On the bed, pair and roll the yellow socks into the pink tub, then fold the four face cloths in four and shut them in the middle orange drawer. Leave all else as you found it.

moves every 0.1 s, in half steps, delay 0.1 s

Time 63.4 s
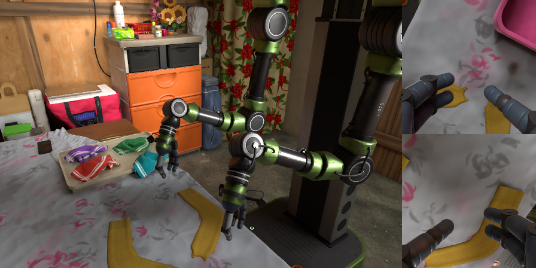C525 R463640469501600500548499588035t500473645i512526646m488526646e545605519 L515640398501600500452500412035t500527645i512474647m488475646e603606430

R423534427499518502500 L407534502499518502500
R421538431499518502500 L408538500501518503500
R419542437499520502500 L410542501501518503500
R418548443499520502500 L414550499501520503500
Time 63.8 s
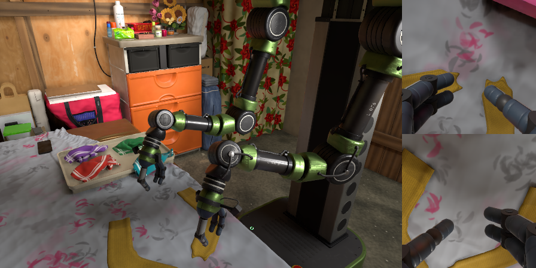C525 R450646457501600500556499583035t500473645i512526646m488526646e533602512 L500646397501600500444500417035t500527645i512474647m488475646e592603428

R421556449499522502500 L420556501499520502500
R428564461499520502500 L430564500499520502500
R438568471499518502500 L442568500501518503500
R452562483501516503500 L456562499501516503500
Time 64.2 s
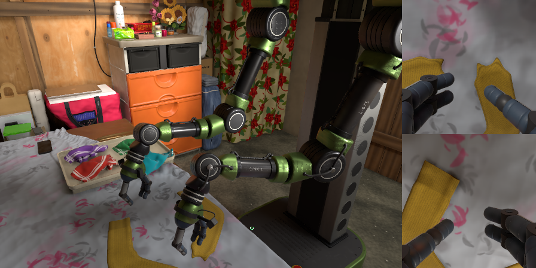C525 R437655449501600500565499576035t500473645i512526646m488526646e522596505 L487655397501600500435500424035t500527645i512474647m488475646e582599426

R464550490499512502500 L471550498501512503500
R479532496 L484532500499508502500
R489516498499504502500
R497504501
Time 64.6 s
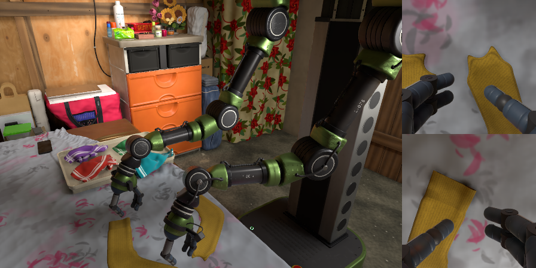C525 R431663447501600500570499572035t500473645i512526646m488526646e517593502 L482663397500600500430500429035t500527645i512474647m488475646e578598426

hold
hold
hold
R500504500 L499504497
R498512499499502502500 L499512497
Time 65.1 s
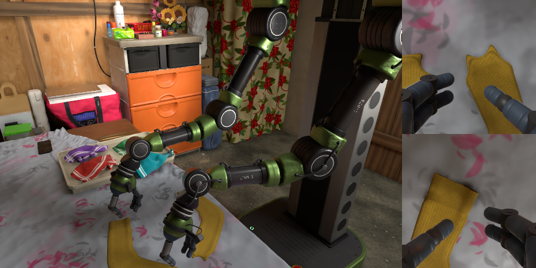C525 R431664447500600500570500571035t500473645i512526646m488526646e517593502 L481664397500600500430500429035t500527645i512474647m488475646e578598426

R496522500499504502500 L496522495500502500500
R496532500500506500500 L497532493
R493538500502506501500 L495536492
R493538500502506501500 L495538492502502501500
